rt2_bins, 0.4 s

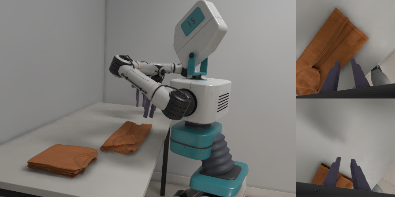R 516 -189 892, 0 2 -100, -72 -70 -1, 29. L 349 -36 882, 12 9 -99, -30 -95 -12, 32. Base. Camera -324 1005 1213, 54 -82 -18, -83 -56 6

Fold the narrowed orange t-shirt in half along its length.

0 140 146 126 125 139 183 196 136 114 125 123 127 158 192 128 128 128
